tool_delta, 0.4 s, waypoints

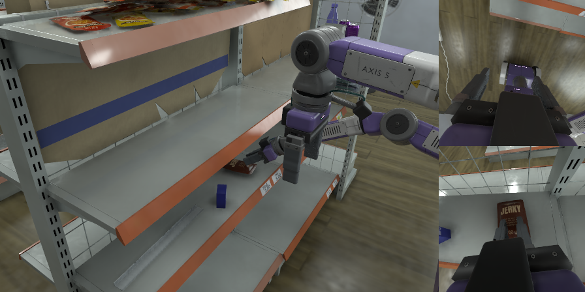R 114 675 1094, -74 59 32, 40 0 92, 22. L 164 363 573, 0 100 0, 56 0 83, 94. Camera 730, 0 49 87, 100 -1 0

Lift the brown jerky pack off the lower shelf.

R506500512500501500478 L500500500
